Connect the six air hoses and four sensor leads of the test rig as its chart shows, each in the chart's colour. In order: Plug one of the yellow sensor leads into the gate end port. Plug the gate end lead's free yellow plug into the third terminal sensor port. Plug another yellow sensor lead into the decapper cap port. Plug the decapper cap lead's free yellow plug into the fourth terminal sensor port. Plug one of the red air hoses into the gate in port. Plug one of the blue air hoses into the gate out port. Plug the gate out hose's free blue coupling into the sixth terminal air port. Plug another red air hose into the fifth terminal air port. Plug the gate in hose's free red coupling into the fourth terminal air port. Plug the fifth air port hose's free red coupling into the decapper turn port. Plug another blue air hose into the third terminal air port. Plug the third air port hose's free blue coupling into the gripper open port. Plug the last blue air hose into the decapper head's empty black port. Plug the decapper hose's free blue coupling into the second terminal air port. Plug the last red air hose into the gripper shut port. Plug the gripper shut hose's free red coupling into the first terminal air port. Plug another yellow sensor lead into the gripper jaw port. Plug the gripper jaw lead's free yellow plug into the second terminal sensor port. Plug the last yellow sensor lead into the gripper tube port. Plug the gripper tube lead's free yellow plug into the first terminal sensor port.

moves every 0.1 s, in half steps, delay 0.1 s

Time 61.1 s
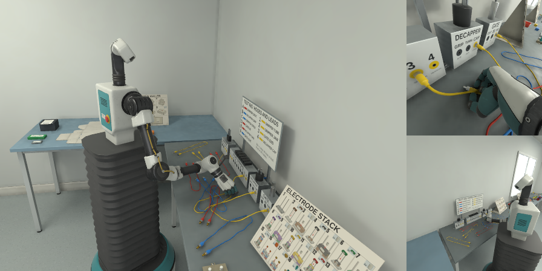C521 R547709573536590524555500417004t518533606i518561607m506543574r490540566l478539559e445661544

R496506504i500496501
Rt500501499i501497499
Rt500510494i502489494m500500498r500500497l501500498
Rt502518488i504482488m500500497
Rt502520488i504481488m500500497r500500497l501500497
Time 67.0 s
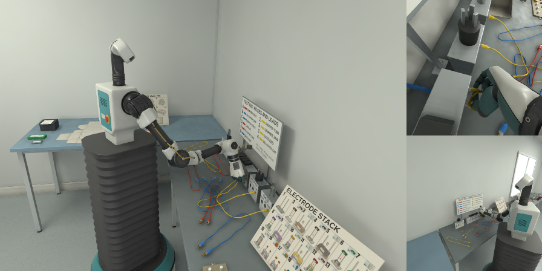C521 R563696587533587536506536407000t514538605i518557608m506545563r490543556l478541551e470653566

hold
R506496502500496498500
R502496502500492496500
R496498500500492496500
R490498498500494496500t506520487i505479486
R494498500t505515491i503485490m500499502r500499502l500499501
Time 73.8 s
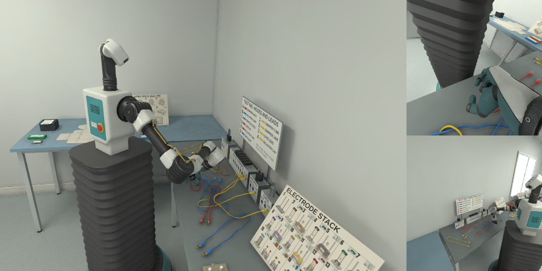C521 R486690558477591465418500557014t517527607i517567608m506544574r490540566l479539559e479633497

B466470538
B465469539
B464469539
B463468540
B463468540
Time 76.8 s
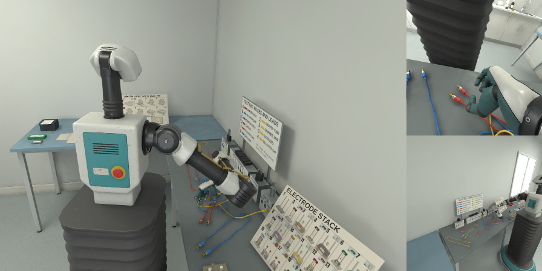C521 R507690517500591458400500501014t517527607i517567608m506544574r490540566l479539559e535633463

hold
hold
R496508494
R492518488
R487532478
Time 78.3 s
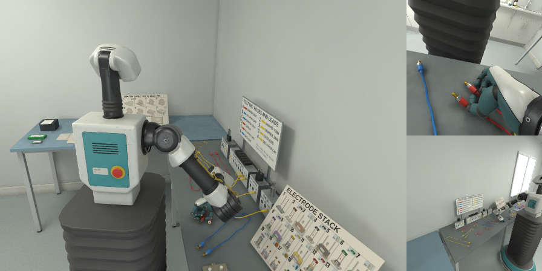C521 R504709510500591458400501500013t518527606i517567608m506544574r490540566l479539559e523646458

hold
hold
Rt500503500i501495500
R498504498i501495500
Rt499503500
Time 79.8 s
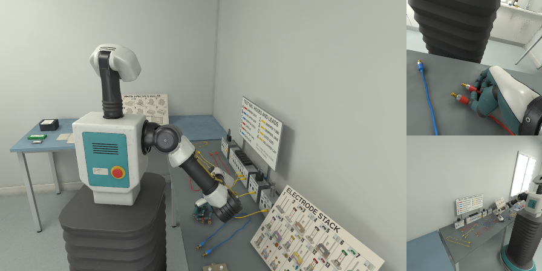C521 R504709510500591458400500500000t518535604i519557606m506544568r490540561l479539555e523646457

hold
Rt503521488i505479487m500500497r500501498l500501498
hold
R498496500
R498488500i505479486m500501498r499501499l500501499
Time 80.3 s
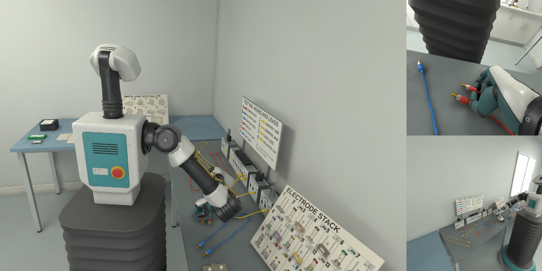C521 R504709510500591458400500500000t518535605i519556608m507544564r491541558l479540552e523645457

R498482500
R496474502t503520488i505480486r499501499l500501499
R498466502t503516491i504483489m500501499r500501498l500501499
R498456500t502512495i503487493m500501498l500501498
R500444500t501510496i502488494m500501499r500501499
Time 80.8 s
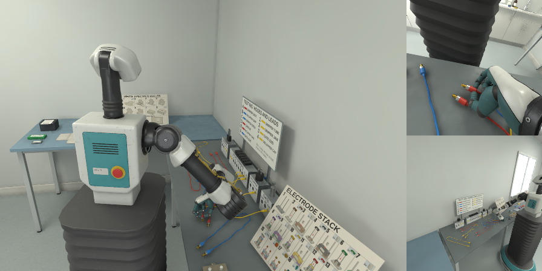C521 R504703510500591458400500500001t517535605i518557608m506545562r490542556l478542551e528640457

R498436502r500502499
R498436502t502511495m500500501r500501500l500500501
R498444500t503513494i499487492
R498456500t504512494i498489493m500499501
R498468500
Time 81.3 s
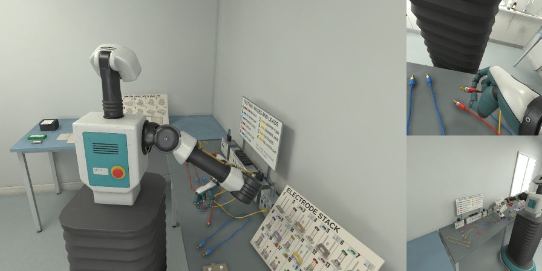C521 R504689510500591458400500500001t516535606i519556609m506546562r490543555l478542551e540623459

R498480502
R498488500t503512494
hold
hold
hold
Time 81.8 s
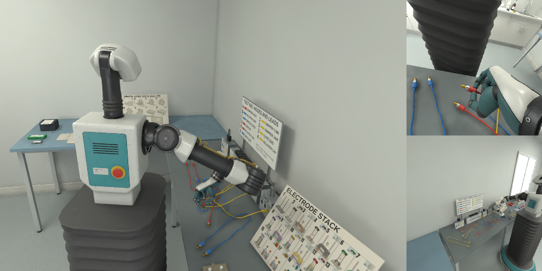C521 R504687509500591458400500500001t517534606i518556609m506545563r490543556l478542551e543618460

R498498502
B503502497
B508505493
B515510487
B521514482
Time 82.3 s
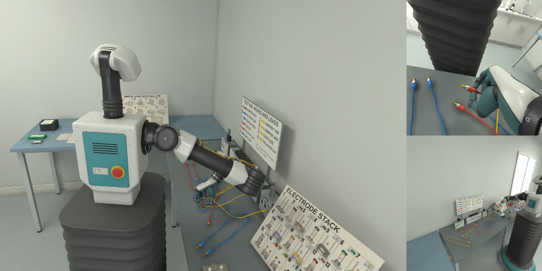C521 R503687510499591458400500502001t518534606i518556609m506545563r490543556l478542551e541619461

B527518476
B533521471
B538524467
B542527463
B546529459
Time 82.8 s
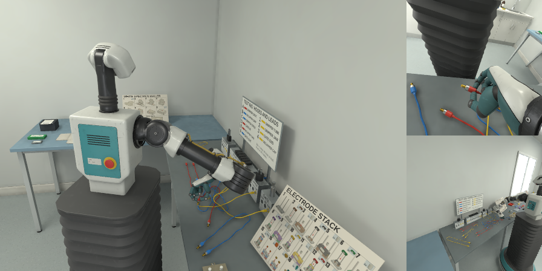C521 R496687522494591458401500515001t518534606i518556609m506545563r490543556l478542551e529619466

B550531456
B553532454
B555533452
B556534450
B558535449
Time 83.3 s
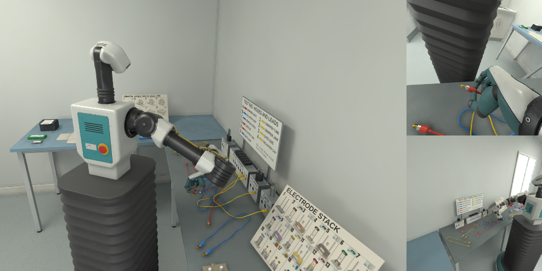C521 R490687538487591460405500531001t518534606i518556609m506545563r490543556l478542551e513619477

B558535450
B556535451
B555534452
B553533453
B550531456
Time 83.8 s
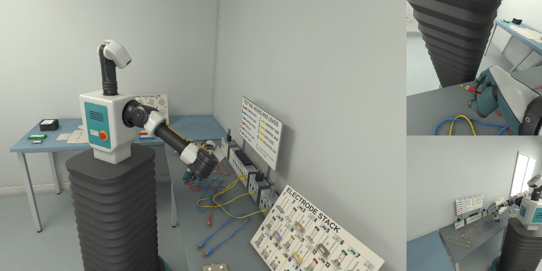C521 R486687554481591462411500546001t518534606i518556609m506545563r490543556l478542551e498619492

B546528459
B542526463
B537524467
B532521472
B527517476
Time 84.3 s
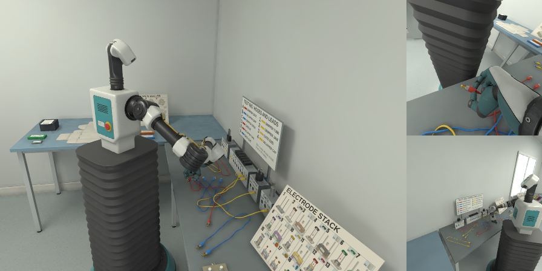C521 R485687567476591465418500557001t518534606i518556609m506545563r490543556l478542551e489619504

B521513482
B515510486
B508506492
hold
hold
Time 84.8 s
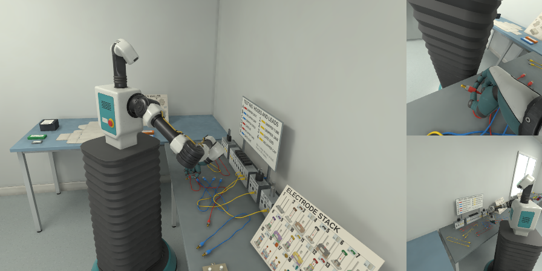C521 R485687571474591466420500561001t518534606i518556609m506545563r490543556l478542551e486618508

hold
hold
hold
hold
hold
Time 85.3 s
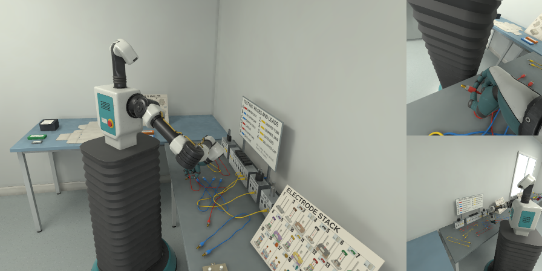C521 R485687571474591466420500561001t518534606i518556609m506545563r490543556l478542551e486619508

hold
hold
R510498494494504502500
R523498485488512504500
R541498477478526509500
R555500470470538513500
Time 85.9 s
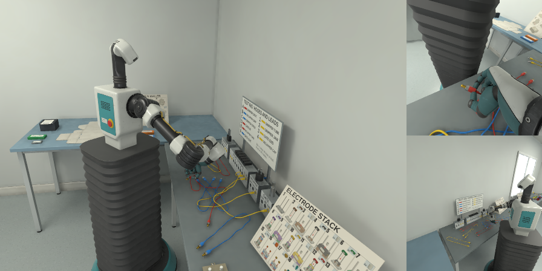C521 R489687568469587462425502567001t517534606i518556609m506545563r490543556l478542551e487618508

R563502470464550511500
R567504472458558505500
R569506476450560494500
R567508480445560486500
R562508486445556478500t502513494i503488492
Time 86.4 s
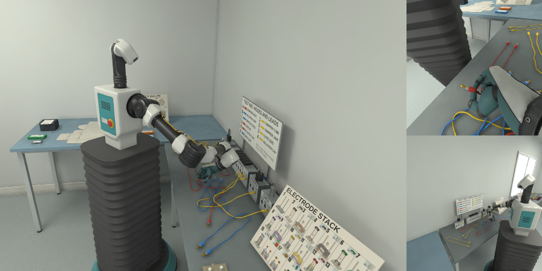C521 R503688561449573454458525587001t518534606i518556609m506545563r490543556l478542551e489619511

R560508486445556472500t502512494
R556508486447554468500t502514493i503487491
R553506484447554466500t503516492i504485490
R551506482449554462500t503518490i504483488
R549504480453554460500t503520488i504481486
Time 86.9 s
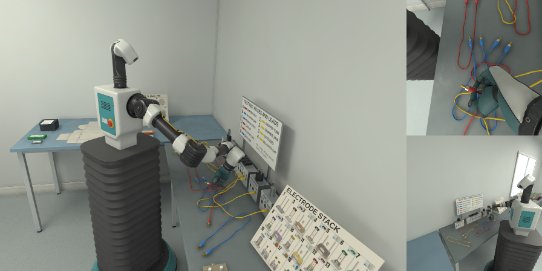C521 R517690557442564449509567574001t517535606i518556609m506545563r490543556l478542551e489618511

R547504478454554456500t504522487i505479485
R543502478458554453500t504523486i505479484
R543500476462554451500t503521488i504480486
R541498473466554449500t504523486i505479484
R541496471470554445500t504521487i505480485
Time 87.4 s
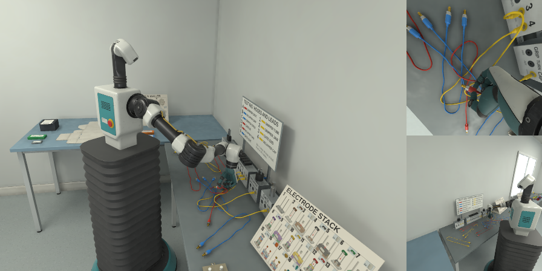C521 R528691552444568453561573532001t517535606i519556609m506545563r490543556l478542551e488617509

R539496469472554443500t503518490i504483488m500500499
R539494465478554441500t503520488i504481486
R537492463482554439500t503522487i505479485
R537488459486552434500t504523486i505478484
R533488459490550434500t503521487i504480485
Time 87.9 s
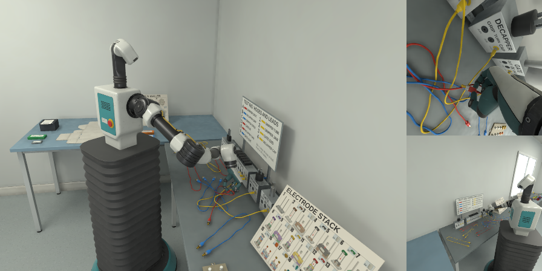C521 R539691543461583460592536485001t517535606i519556609m507545562r490543556l478542551e486615505

R528490455494548434500t504522486i505478484m500500501
R524490453498548432500
R520492449502546430500
R518492447506544430500
R516496443512542430500
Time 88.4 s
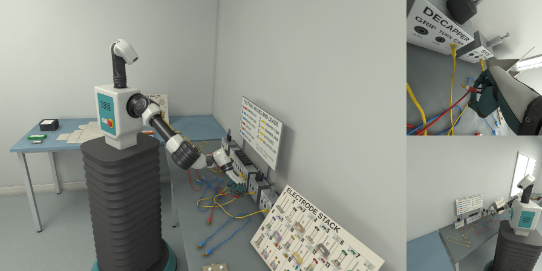C521 R547690532498594467584484448000t517535606i519556609m506545563r490543556l478542551e479618501

R516498441514542429500t504521487i505480485
R518504441518542433500t503517491i504483489m500501499r500501499l501500499
R524512445520544437500t502512493i503487492
R536518455522542449500t501511494i502489493
R545522470523538459500t501511495i502488493
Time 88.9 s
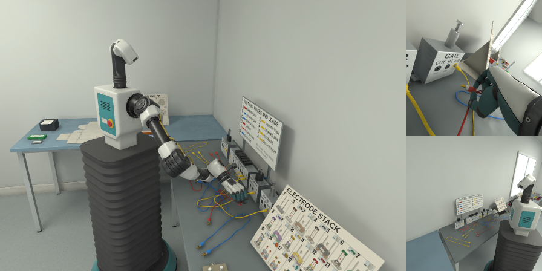C521 R554692518538588473542457420001t517535606i518556609m506546562r490544555l478542550e470630502

R546520486519530473500m500499500r499500501l500500501
R540518497515522485500
R528510503510512494500
R518504503506506496500i494492494m500500501
R508500504502504498500
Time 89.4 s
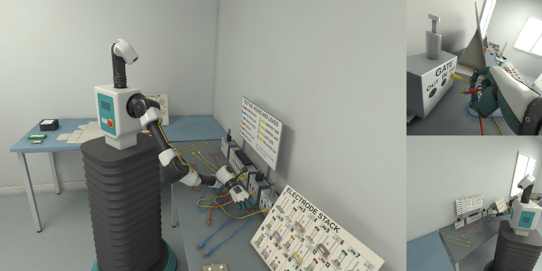C521 R563696515547585476518464409000t515535606i526554608m506545562r489544556l478542551e471639511

Ri496490494
R500496502
R498496500500500500500
hold
R500496502
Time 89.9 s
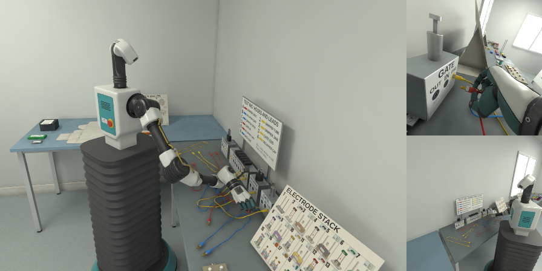C521 R564697515548584476516464408001t516535606i519556609m506545563r489544556l478542551e471640512

hold
hold
hold
R496498514502518492500
R499500524502532486500
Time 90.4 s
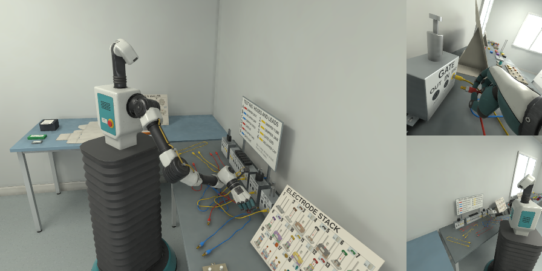C521 R564696515548584474513464408001t516535606i520556609m506545563r489544556l478542551e471641514

R511502528502528488500
R525500519500514496500
R536496513
R538496511
R528496507
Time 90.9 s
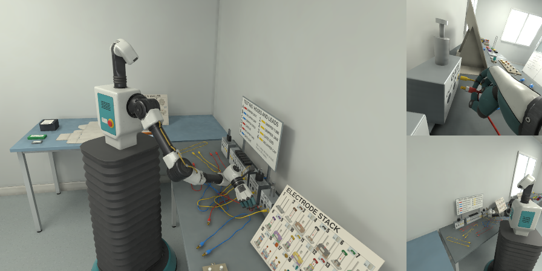C521 R570697520548582469499465406001t516535606i520556609m506545563r489544556l478542551e475648528

R516496503
R508492504
R508492504
R510490506
R514492507t503513494i502486491
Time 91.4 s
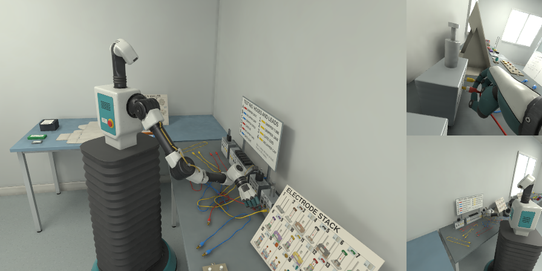C521 R573697520548582469499465407001t516535606i519556609m506545563r489544556l478542551e477648531

R518492509t503515493i502484490
R520494509t504517491i503483488
R520494509500502498500t505519489i504481486
R518496511500506496500t506521488i505479485
R514496511t506523486i505478483
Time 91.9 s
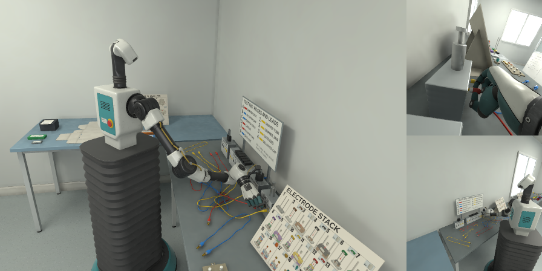C521 R577696521548581467497464407000t514536605i519556608m506545563r489544556l478542551e480648537

R510494512
R508494510
R508496508
R506496508
R506494508
